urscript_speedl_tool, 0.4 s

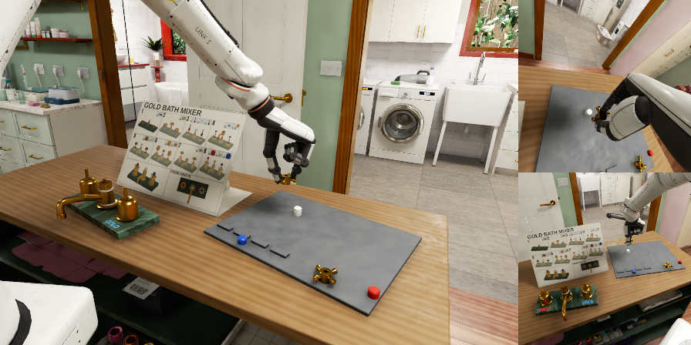R 78 325 819, 1 100 2, 93 -2 36, 8, tips 21 45 176, 22 86 179, 9 64 90, -14 60 80, -31 59 72. Base. Camera 464, 1 36 93, 100 -2 0

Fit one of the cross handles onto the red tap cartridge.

speedl(in_tool([0.090, -0.216, -0.020, 0.01, 0.00, 0.12]), a=5)
rq_move(255)
set_thumb([0.000, 0.000, 0.000])
set_index([0.000, 0.000, 0.000])
set_middle([0.000, 0.000, 0.000])
set_ring([0.000, 0.000, 0.000])
set_little([0.000, 0.000, 0.000])
set_base([0.000, 0.000, 0.000])
